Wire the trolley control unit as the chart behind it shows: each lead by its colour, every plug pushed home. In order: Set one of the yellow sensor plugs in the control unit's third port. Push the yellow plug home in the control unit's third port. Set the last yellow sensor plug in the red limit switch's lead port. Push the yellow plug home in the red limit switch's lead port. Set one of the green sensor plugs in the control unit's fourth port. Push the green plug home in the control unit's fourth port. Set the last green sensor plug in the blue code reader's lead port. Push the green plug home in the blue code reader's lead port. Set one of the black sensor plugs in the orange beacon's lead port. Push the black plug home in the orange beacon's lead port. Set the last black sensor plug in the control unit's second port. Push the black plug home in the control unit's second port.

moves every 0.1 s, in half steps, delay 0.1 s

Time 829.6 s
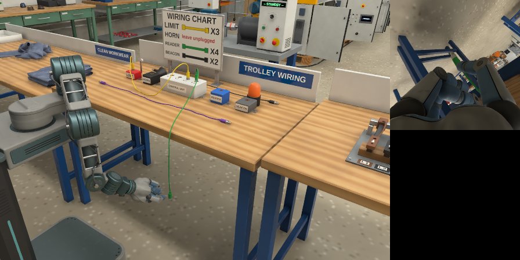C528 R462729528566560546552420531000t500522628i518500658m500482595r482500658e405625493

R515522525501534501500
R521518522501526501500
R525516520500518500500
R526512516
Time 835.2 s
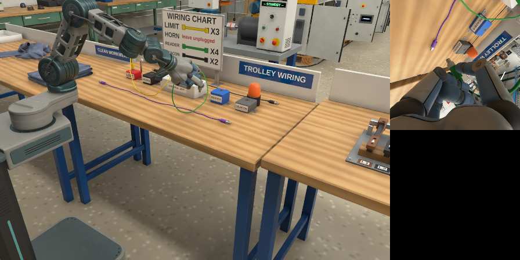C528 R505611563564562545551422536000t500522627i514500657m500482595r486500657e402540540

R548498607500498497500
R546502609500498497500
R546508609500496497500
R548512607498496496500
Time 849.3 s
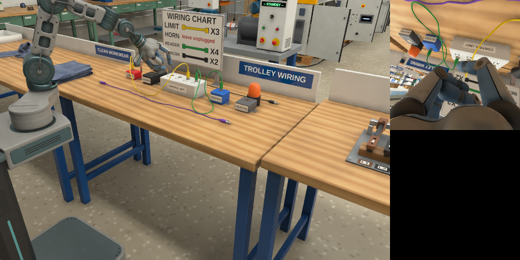C528 R463608621562571534471480594000t500522627i518500658m500482595r482500658e365532568

R435468502454458493500
R446468496463464496500
R463472493477478498500
R477478490489490500500
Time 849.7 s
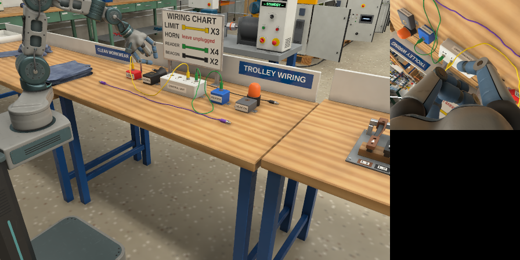C528 R448601621556578528444511582000t500522627i518500658m500482595r482500658e353530566

R486488492
hold
hold
hold
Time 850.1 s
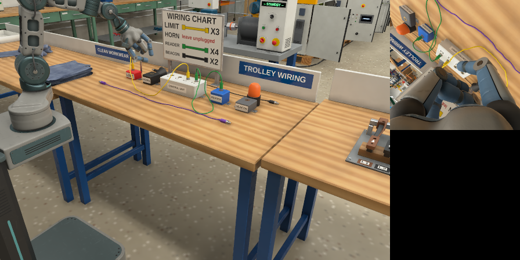C528 R445598619555579527440515579000t500522627i518500658m500482595r482500658e350530564

hold
B500500496
B500500488
B500500478
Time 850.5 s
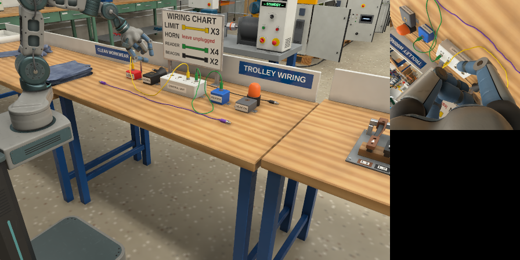C528 R446598619555579526441515579000t500522627i518500658m500482595r482500658e350530564

R501500499 B500500470
R503500497 B500500462
B500500455
B500500448
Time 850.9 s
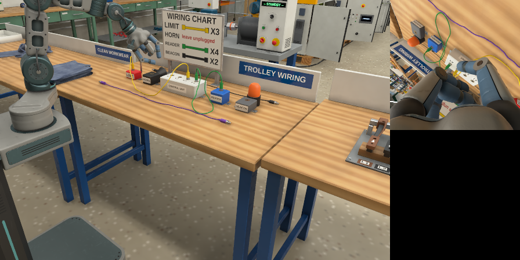C528 R457598607558579520449515585000t500522627i518500658m500482595r482500658e355530563

B500500442
B500500436
R503500499 B500500431
B500500426
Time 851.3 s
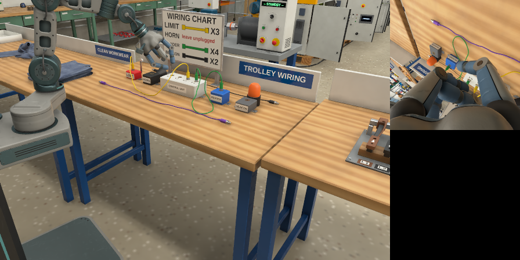C528 R474598584560579510465515592000t500522627i518500658m500482595r482500658e365530560

B500500423
B500500420
B500500419
B500500418
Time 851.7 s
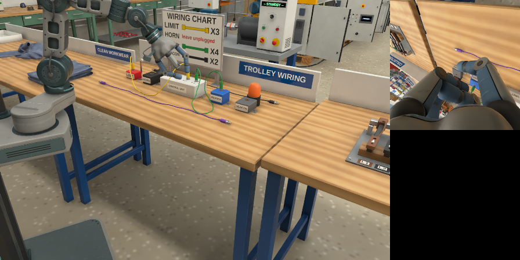C528 R489598551561579495488515598000t500522627i518500658m500482595r482500658e378530552

B500500418
B500500419
B500500421
B500500424
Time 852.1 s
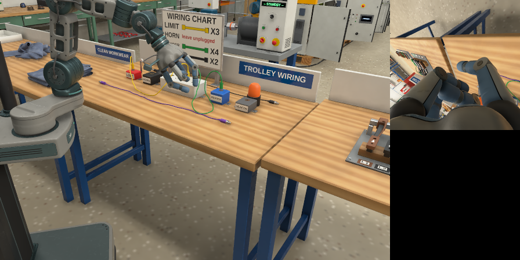C528 R496598513558579480512515598000t500522627i518500658m500482595r482500658e389530542

B500500427
B500500432
B500500438
B500500445
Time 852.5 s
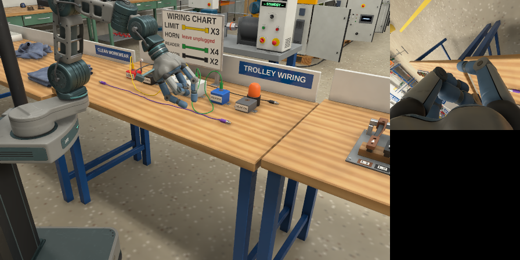C528 R494598479552579468533515593000t500522627i518500658m500482595r482500658e396530530

B500500451
B500500458
R499498503 B500500466
B500500474
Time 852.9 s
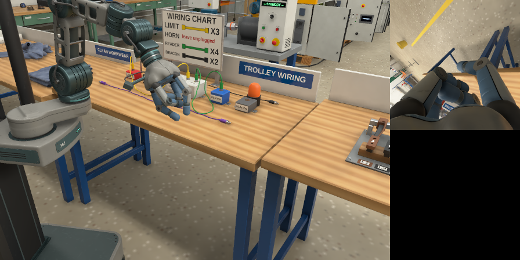C528 R489598457547579461546515587000t500522627i518500658m500482595r482500658e399530521

B500500482
R501500502 B500500490
B503500498
R501500502 B510500501
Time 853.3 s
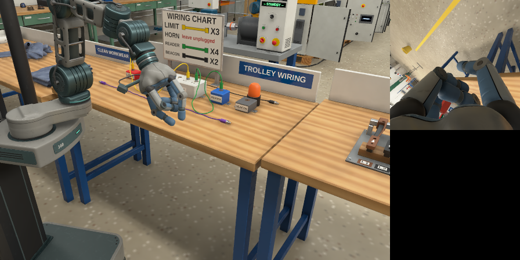C528 R486598451545579459550515585000t500522627i518500658m500482595r482500658e400530518

B521500501
B532500500
B542500500
B551500500
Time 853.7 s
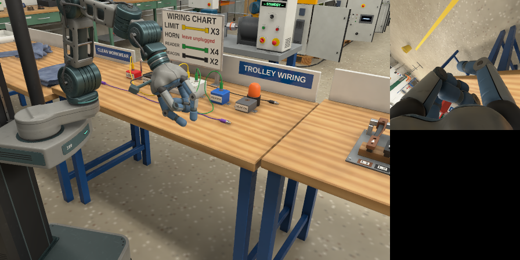C528 R497598449546579459550515585000t500522627i518500658m500482595r482500658e408530516

B557500500
B562500500
B565500500
B566500500
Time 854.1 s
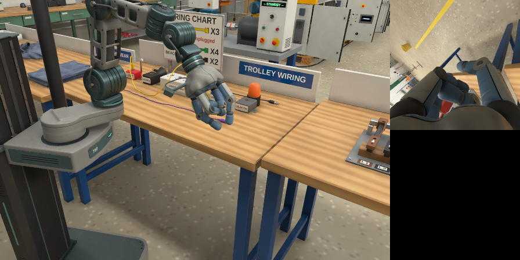C528 R522598443546579459550515585000t500522627i518500658m500482595r482500658e432530511

B564500500
B561500500
B555500500
B548500500
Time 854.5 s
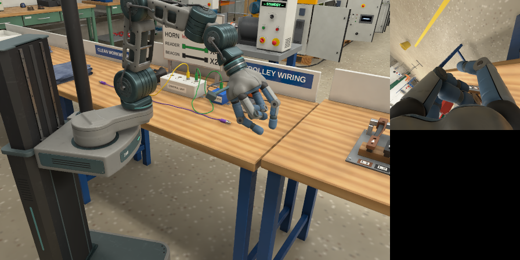C528 R549598437545579459550515585000t500522627i518500658m500482595r482500658e459530505

B540500500
B531500500
B520500500
hold
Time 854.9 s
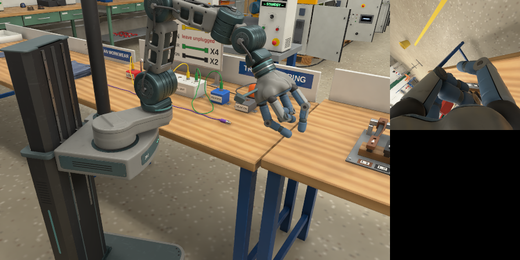C528 R565598434545579459550515585000t500522627i518500658m500482595r482500658e477530501

B502500504
B502500512
B505500521
R503502501 B507500529
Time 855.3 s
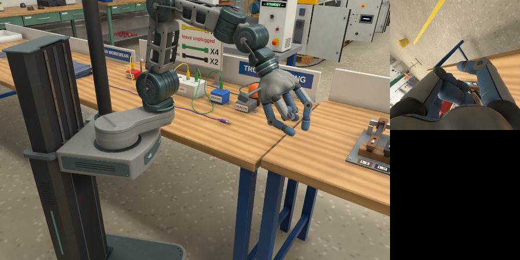C528 R568598437546579460548515586000t500522627i518500658m500482595r482500658e480530501

B509500537
R501500502 B510501545
B512501553
B514501558
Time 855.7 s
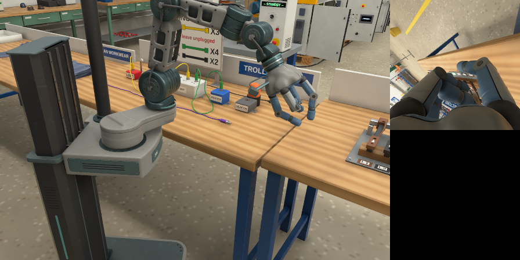C528 R577598454551579466538515591000t500522627i518500658m500482595r482500658e481530507

R501500502 B516501563
R500500502 B517501568
R500500502498498500500 B518501573
B519502576
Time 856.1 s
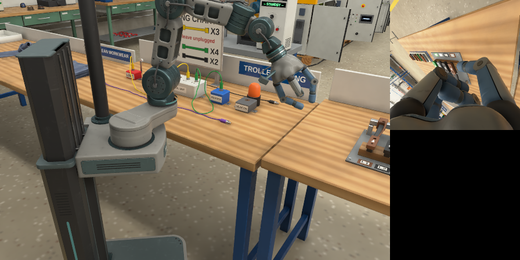C528 R587598486557579477519515597000t500522627i518500658m500482595r482500658e483530518

R500500500500500500500 B519502579
B520502580
R498498500 B520502580
B520502580
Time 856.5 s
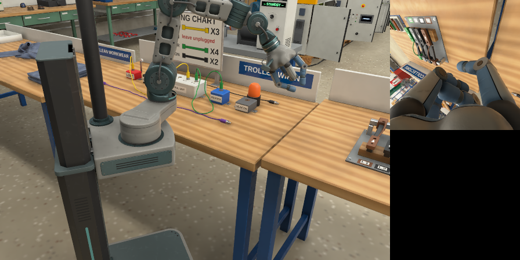C528 R591598526561579491494516599000t500522627i518500658m500482595r482500658e482530531

B519502579
B519502577
B518502574
B517502570
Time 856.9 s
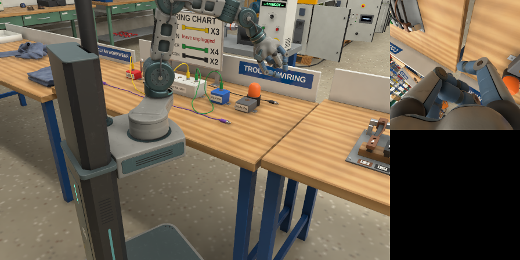C528 R585598565561579506470516594000t500522627i518500658m500482595r482500658e478530544

B516502565
B515501560
B514501554
R501500498 B512501548
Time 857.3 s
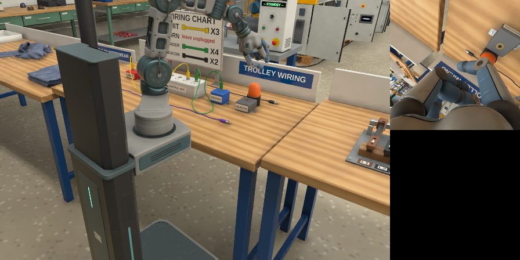C528 R574598595559579518453516587000t500522627i518500658m500482595r482500658e472530554

B510501541
R501500498 B507501533
B505501525
R501500498 B504501517
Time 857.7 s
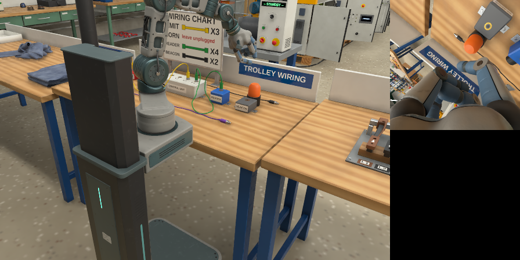C528 R564598612556579524443516580000t500522627i518500658m500482595r482500658e468530560

R503500497 B502501509
hold
hold
R500498500
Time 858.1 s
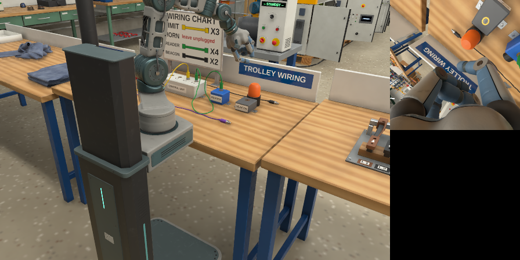C528 R563598614556579526441516579000t500522627i518500658m500482595r482500658e467530561

hold
hold
R516514501497500500500 B500500500
R533530503490500502500
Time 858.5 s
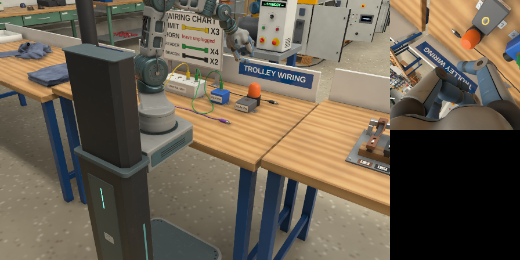C528 R563598614556579526441516579000t500522627i518500658m500482595r482500658e467530561

R558542507469502510500
R577544510450502517500
R583550513450498525500
R581554512459496533500
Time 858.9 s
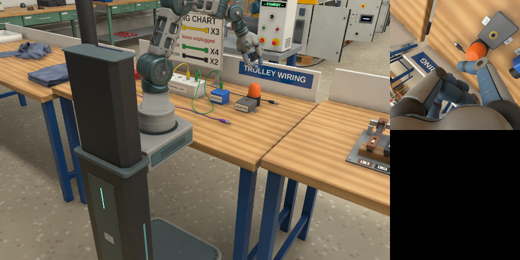C528 R576607615548588504439530573000t500522627i518500658m500482595r482500658e483535572

R578562506468494536500
R574584508481492536500
R567604507489490536500e637602530
R548610500497494524500e587590517
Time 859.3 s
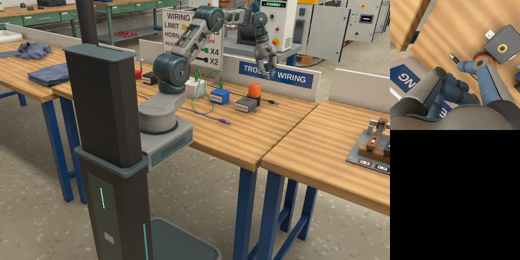C528 R591623617524596487428527564000t500522627i518500658m500482595r482500658e514552587

R530604500501498511500e537566507
R510574504e507540504
R504548504e496522502
R504524501
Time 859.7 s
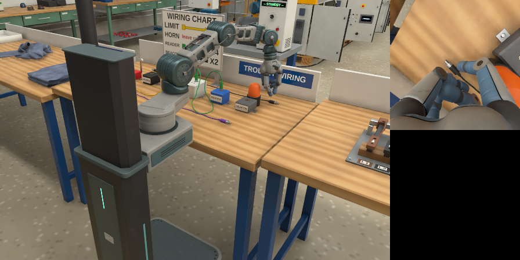C528 R596642617515598486425521562000t500522627i518500658m500482595r482500658e527567590

hold
hold
hold
hold
hold
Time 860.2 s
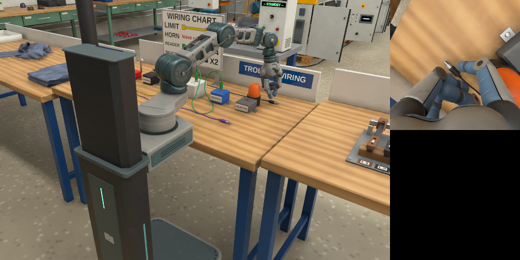C528 R596644617516598486425521562000t500522627i518500658m500482595r482500658e527568590

R506504508501498499500
R513510515
R513524515
R509536511
R505536507
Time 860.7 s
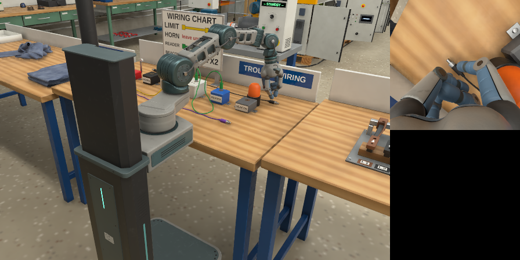C528 R598647619516598487424521562000t500522627i518500658m500482595r482500658e529571591

R502530504
R503520500
R500512500
R500506500
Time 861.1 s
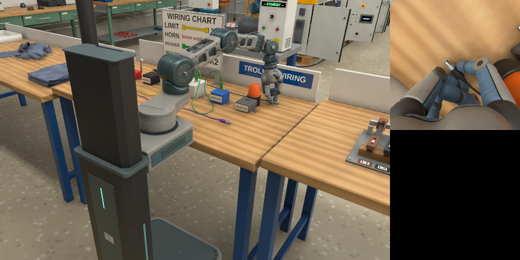C528 R599653620516598487424521562000t500522627i518500658m500482595r482500658e530575592

hold
hold
Ri480500489r520500490
Rr521500489
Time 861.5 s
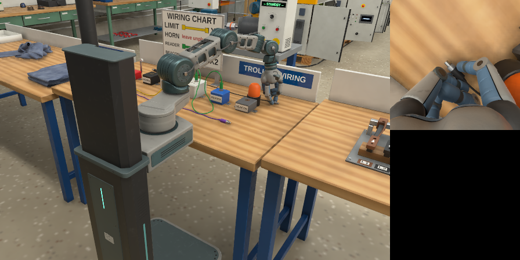C528 R599654620517598487424521562000t500522627i518500658m500482595r482500658e530575592

Rr518500490
Rr516500491
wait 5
R503496497
R507492493
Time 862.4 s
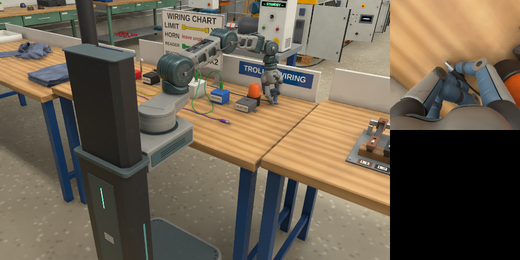C528 R599654620517598487424521562000t500522627i515500656m500482595r485500657e530575592

R513490485
R519490482
R523492478e514502488
R523496478e511506488
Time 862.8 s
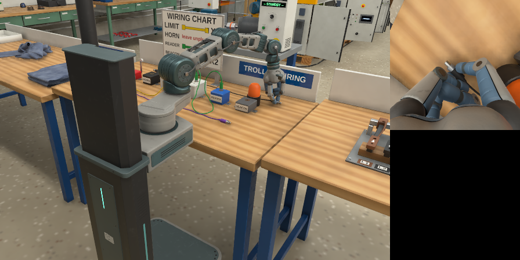C528 R602652617516598487424521562000t500522627i515500656m500482595r485500657e532574590

R523498478
R523498478
R524500476
R522502479
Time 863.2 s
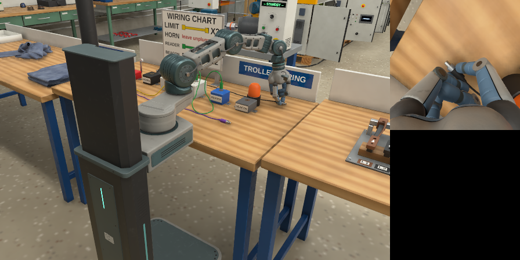C528 R607652612516598487424521562000t500522627i515500656m500482595r485500657e535575587

R520502478
R522504479
R523506478
R524510476
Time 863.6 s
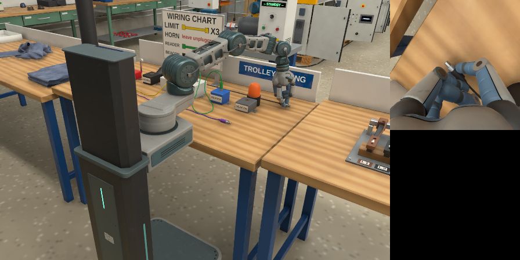C528 R611652608516598487424521561000t500522627i511500654m500482595r489500655e538576585

R515514484
R508516491i490500494
hold
hold
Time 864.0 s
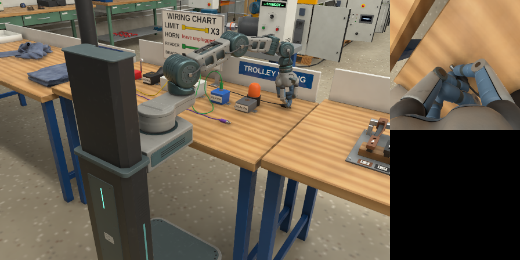C528 R614652605517598488424521562000t500522627i509500653m500482595r491500654e541576583

R501516496
hold
hold
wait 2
Ri508500501r492500501
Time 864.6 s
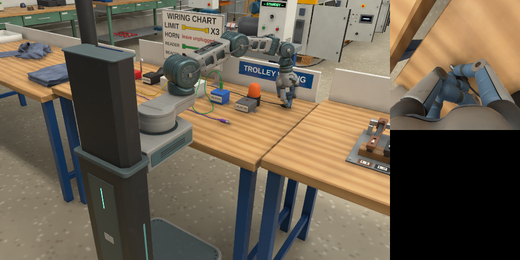C528 R614652605517598488424521562000t500522627i509500653m500482595r491500654e541576583

Ri509500500r491500500
Ri509500500r491500500
Ri509500499r491500499
Ri509500501r489500500
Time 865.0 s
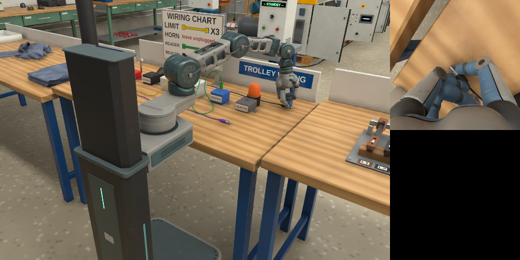C528 R614654605517598487424521562000t500522627i516500653m500482595r484500653e541577583

Ri503500503r496500503
Ri497500503r503500503
Ri494500502r508500502
Ri495500502r509500501
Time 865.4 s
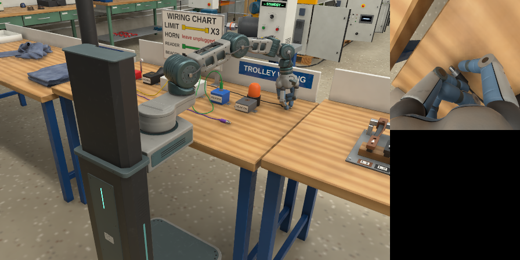C528 R614654605517598487424521562000t500522627i522500655m500482595r477500655e541577583

Ri499500502r510500500
Ri499500503r510500500
Ri500500503r505500501
Ri500500503r501500501
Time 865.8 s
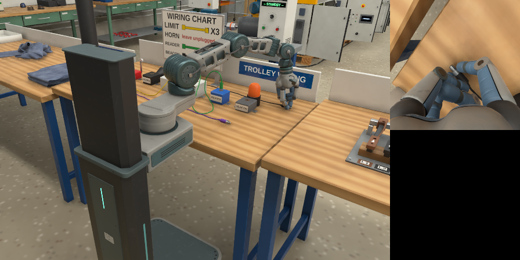C528 R614654605517598487424521562000t500522627i518500657m500482595r486500657e541577583

Rr497500500
Ri501500501r494500499
Ri502500500r490500500
Ri504500499r490500499
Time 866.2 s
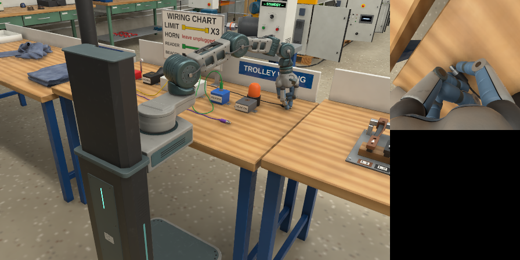C528 R614653605517598487424521562000t500522627i516500659m500482595r483500658e541577583

Ri506500499r498500500
Ri507500499r504500500
Ri507500500r508500501
Ri502500501r510500501
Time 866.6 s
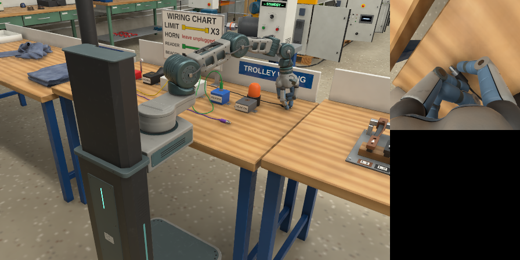C528 R614654605517598487424521562000t500522627i520500657m500482595r478500657e541577583

Ri497500501r510500500
R499506499i495500501
Ri494500501r500500499
Ri492500500r494500499
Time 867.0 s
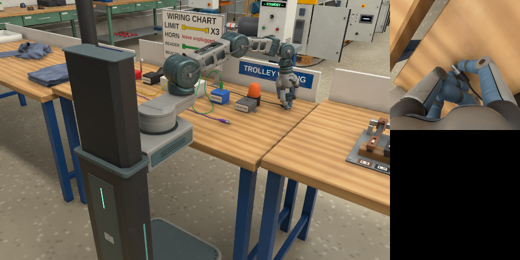C528 R614654605517598487424521562000t500522627i521500658m500482595r488500658e541577583

Ri490500499r490500500
Ri490500498r490500500
Ri494500497r491500499
Ri500500498r495500499
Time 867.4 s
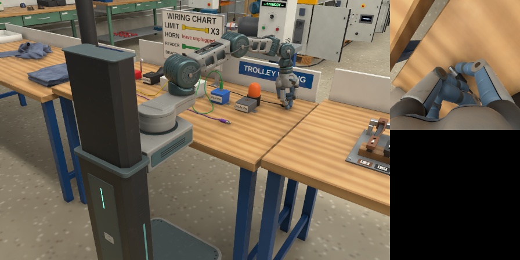C528 R614654605516598487424521562000t500522627i513500658m500482595r480500658e541577583

Ri509500500r499500500
Ri510500500r504500502
Ri509500500r510500501
Ri507500500
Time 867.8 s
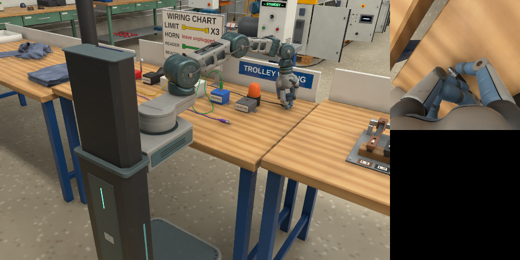C528 R614654605517598487424521562000t500522627i517500656m500482595r478500657e541577583

Ri500500499r510500500
Ri497500500
Ri496500500r500500501
Ri494500500r494500501
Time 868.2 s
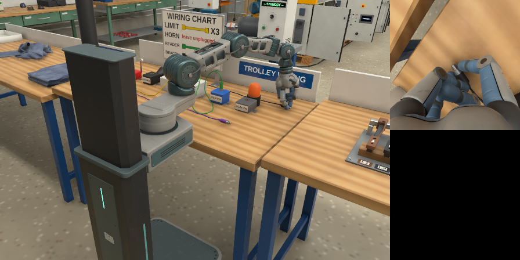C528 R614654605517598487424521562000t500522627i521500656m500482595r488500657e541577583

Ri491500499r490500500
Ri489500499
Ri489500498r491500500
Ri493500498r490500501
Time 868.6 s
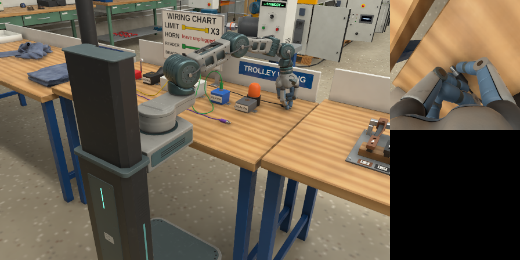C528 R614654605517598487424521562000t500522627i515500656m500482595r482500657e541577583

Ri499500497r493500501
Ri508500500r498500503
Ri509500500r506500502
Ri509500501r510500501
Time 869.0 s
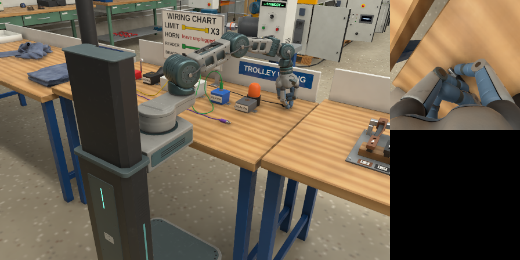C528 R614654605517598487424521562000t500522627i512500655m500482595r477500657e541577583

Ri503500502r510500500
Ri500500502r510500499
Ri498500502r505500499
Ri496500501r499500499
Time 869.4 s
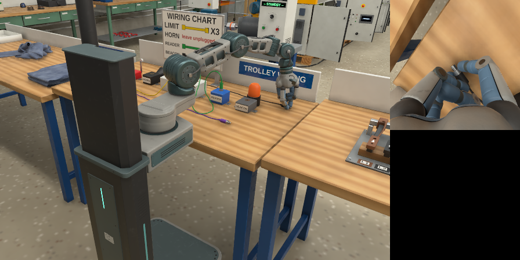C528 R614654605517598488424521562000t500522627i520500657m500482595r487500658e541577583

Ri495500501r493500500
Ri494500500r490500500
Rr490500500
Ri498500499r496500500
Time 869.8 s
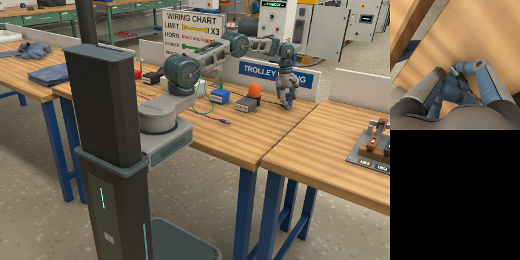C528 R614654605516598487424521562000t500522627i516500658m500482595r482500658e541577583

Ri502500500r501500500
Ri506500500r506500500
Ri510500500r509500500
Ri510500500r510500500
